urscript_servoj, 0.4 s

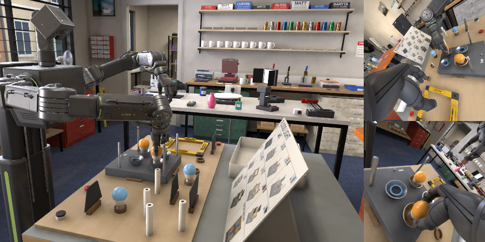R joints 92 29 -99 71 130 -71 -75, 549 -76 113, 0 0 -100, -31 95 0, 40, tips 13 12 105, 20 64 105, 6 65 105, -8 34 56, -18 33 50. L joints 126 62 -113 114 105 -55 7, 490 195 249, 0 -1 -100, -73 68 -1, 49, tips 13 -9 104, 20 -70 105, 5 -70 106, -8 -34 55, -18 -32 50. Torso joints 735. Base. Camera 859 -964 476, -23 94 -26, 97 25 3
servoj([1.6119, 0.5127, -1.7207, 1.2466, 2.2656, -1.2338, -1.3009]) # right
rq_move(128) # right
set_thumb([0.013, 0.012, 0.105]) # right
set_index([0.020, 0.064, 0.105]) # right
set_middle([0.006, 0.065, 0.105]) # right
set_ring([-0.008, 0.034, 0.056]) # right
set_little([-0.018, 0.033, 0.050]) # right
servoj([2.2073, 1.0889, -1.9728, 1.9852, 1.8276, -0.9662, 0.1151]) # left
rq_move(100) # left
set_thumb([0.013, -0.009, 0.104]) # left
set_index([0.020, -0.070, 0.105]) # left
set_middle([0.005, -0.070, 0.106]) # left
set_ring([-0.008, -0.034, 0.055]) # left
set_little([-0.018, -0.032, 0.050]) # left
set_torso([0.735])
set_base([0.000, 0.000, 0.0000])

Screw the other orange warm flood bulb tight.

servoj([1.8499, 0.6511, -2.0319, 1.6693, 1.9169, -0.6384, -0.2415]) # right
rq_move(182) # right
set_thumb([0.014, 0.027, 0.102]) # right
set_index([0.019, 0.058, 0.104]) # right
set_middle([0.006, 0.059, 0.103]) # right
set_ring([-0.008, 0.034, 0.053]) # right
set_little([-0.018, 0.033, 0.048]) # right
servoj([2.2094, 1.0888, -1.9727, 1.9836, 1.8304, -0.9682, 0.1133]) # left
rq_move(99) # left
set_thumb([0.014, -0.008, 0.104]) # left
set_little([-0.018, -0.033, 0.049]) # left
set_torso([0.734])
